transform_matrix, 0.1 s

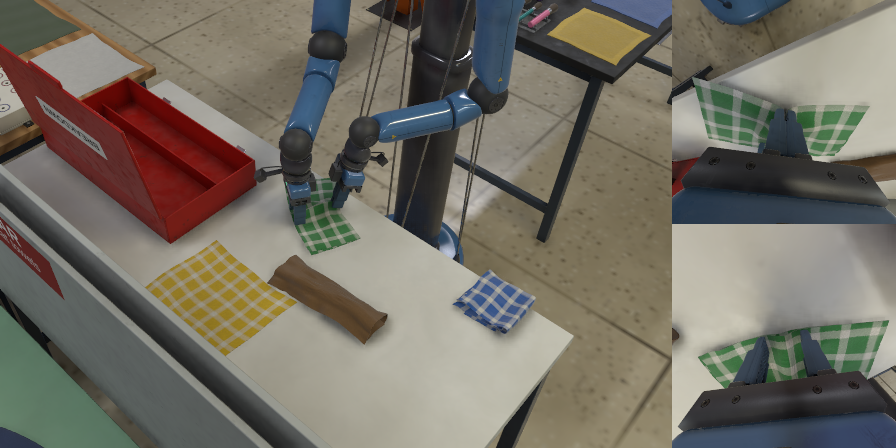R 458 -4 18, 0 0 -100, -54 -84 0, 46. L 367 52 31, 23 -14 -96, 54 84 0, 4. Base. Camera 1357 899 1305, -53 -45 -72, -67 74 3
right matrix: 0.842 -0.539 -0.002 0.458 -0.539 -0.842 0.001 -0.004 -0.002 0.000 -1.000 0.018; gripper: 0.046
left matrix: -0.812 0.535 0.232 0.367 0.516 0.845 -0.142 0.052 -0.272 0.004 -0.962 0.031; gripper: 0.004
base: 0.000 0.000 0.000

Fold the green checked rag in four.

right matrix: 0.842 -0.539 -0.003 0.456 -0.539 -0.842 0.003 -0.007 -0.004 0.000 -1.000 0.015
left gripper: 0.000
